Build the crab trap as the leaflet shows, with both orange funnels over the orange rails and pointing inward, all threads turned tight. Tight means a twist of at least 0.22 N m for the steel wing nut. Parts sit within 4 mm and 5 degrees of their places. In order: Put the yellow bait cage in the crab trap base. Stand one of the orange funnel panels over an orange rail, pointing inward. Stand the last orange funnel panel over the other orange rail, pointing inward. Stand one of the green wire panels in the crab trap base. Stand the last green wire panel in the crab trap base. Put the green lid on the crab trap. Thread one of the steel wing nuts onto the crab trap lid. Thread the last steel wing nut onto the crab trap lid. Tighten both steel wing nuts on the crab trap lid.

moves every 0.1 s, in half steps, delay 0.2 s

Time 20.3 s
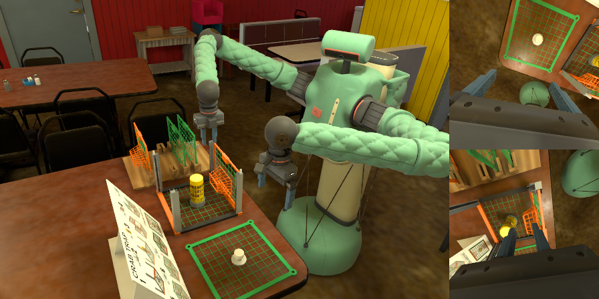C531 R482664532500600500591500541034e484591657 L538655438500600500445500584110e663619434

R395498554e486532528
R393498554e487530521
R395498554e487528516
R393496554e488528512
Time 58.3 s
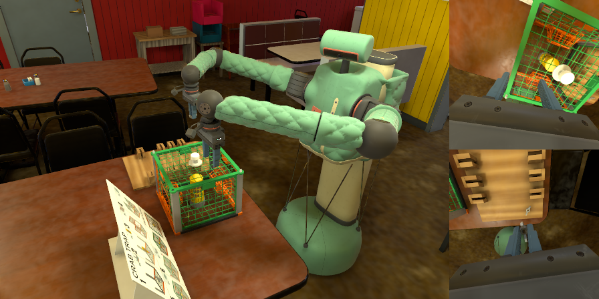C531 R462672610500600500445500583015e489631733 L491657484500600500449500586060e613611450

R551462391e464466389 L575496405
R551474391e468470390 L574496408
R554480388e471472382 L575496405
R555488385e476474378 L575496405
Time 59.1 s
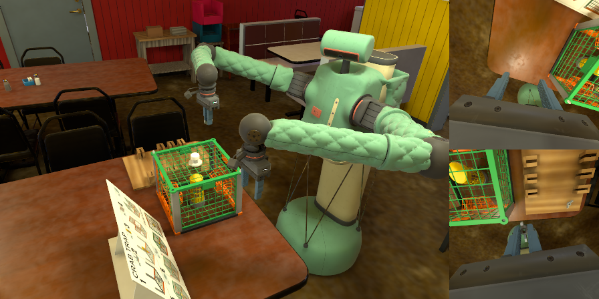C531 R484659562500600500445500583015e476615687 L523657442500600500449500586060e649618436

R552496388e502494373 L532496463
R551498389e509494372 L514496483
R550498392e515496376 L506496498
R552498393e520500374
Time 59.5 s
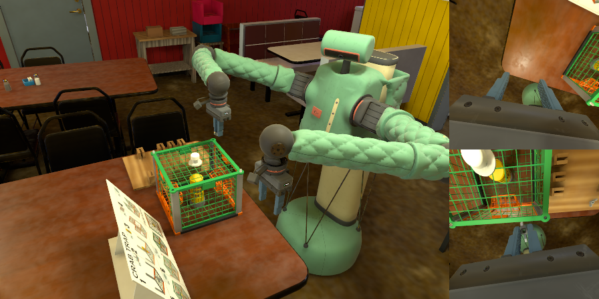C531 R496659536500600500445500583015e476611661 L534657428500600500448500586060e659620434

R552498393e527502373
R550498394e532504376
R549500395e536508380
R537506419
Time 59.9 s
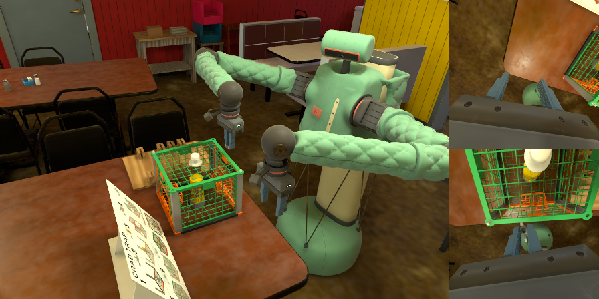C531 R507659511500600500445500583015e481608635 L535657427500600500448500586060e660620434

R525516452
R510518483
R501512497
R499504503
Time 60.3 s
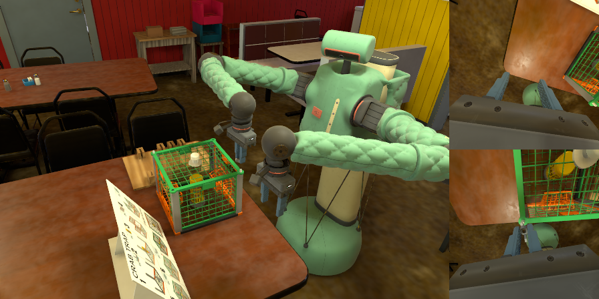C531 R515661493500600500445500583015e487609617 L535657427500600500448500586060e660620434

R502500504
hold
hold
hold
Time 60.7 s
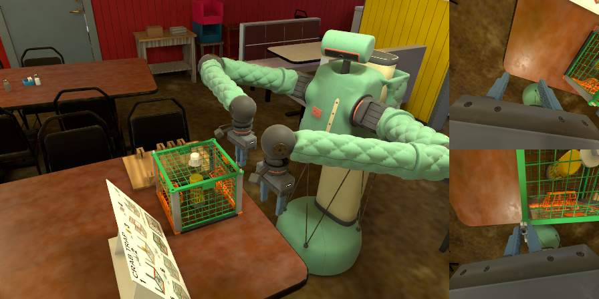C531 R515663492500600500445500583015e487610616 L534657427500600500448500586060e660620434

hold
hold
hold
L500496504
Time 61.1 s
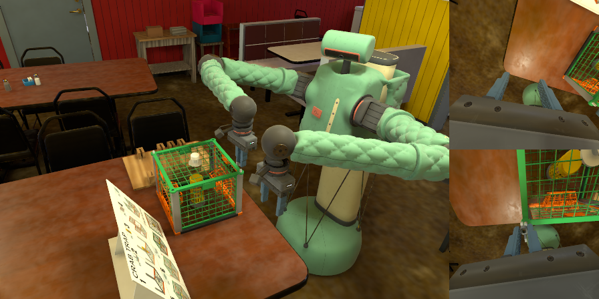C531 R515663492500600500445500583015e487610616 L535657427500600500448500586060e660620434

R499498507 L499496507
L499496507
hold
R502496504
hold
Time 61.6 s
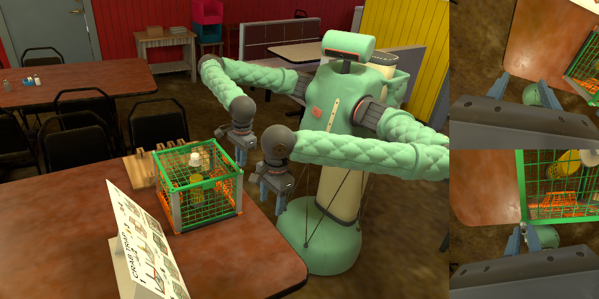C531 R515664493500600500445500583015e486610617 L534657428500600500448500586060e660620434

hold
R502508504
R502520506
R502524506
R503518503
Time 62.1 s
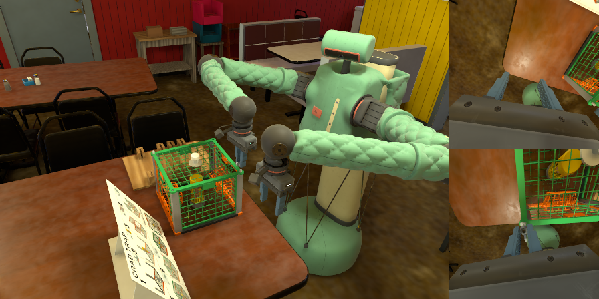C531 R515665493500600500445500583015e486610617 L534657428500600500448500586060e660620434

R503514503
R503512503500504500500
R502506504500538500500
R501500502500582500500e510488487
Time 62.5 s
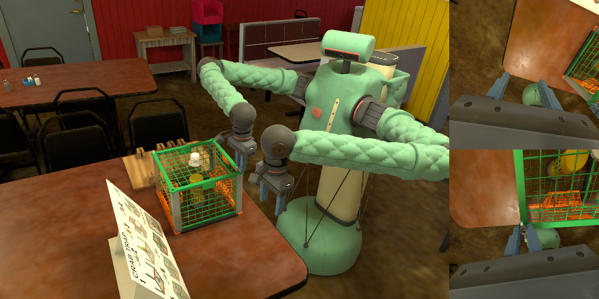C531 R515670493500600500445500583015e485613617 L534657428500600500448500586060e660620434

R501500502500604500500
R501500502500610500500
R501500502500608500500e513478490
R501500502500608500500
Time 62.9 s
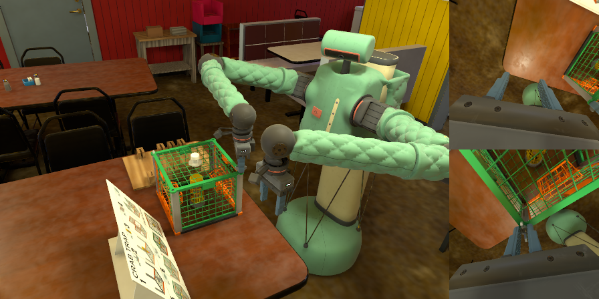C531 R515670493500600500504500600015e486610617 L534657428500600500448500586060e660620434

R501500502500610500500
R501500502500612500500e516476487
R501500502500612500500
R501498502500606500500
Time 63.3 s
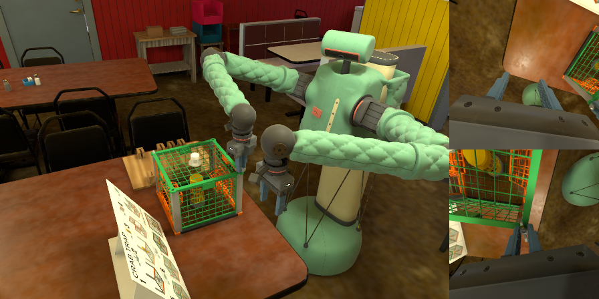C531 R515671493500600500577500564015e489603617 L534657428500600500448500586060e660620434

R501498502500574500500
R501498502500528500500
hold
hold
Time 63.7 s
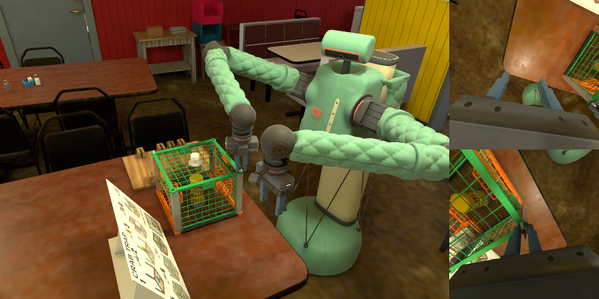C531 R515671493500600500600500507015e492596617 L534657428500600500448500586060e660620434

R501498502500500500519
hold
hold
hold
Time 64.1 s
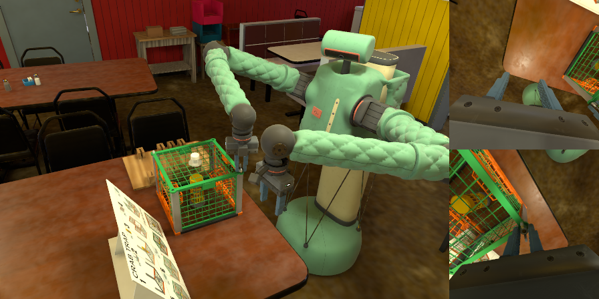C531 R515671493500600501600500506029e492596617 L534657428500600500448500586060e660620434

R500488504 L499494509500492500490
R502468504 L495494524500474500500
R498454512500498500500 L490496539500452500500
R492456527500492500500e499490513 L485496556498426501500e472488505
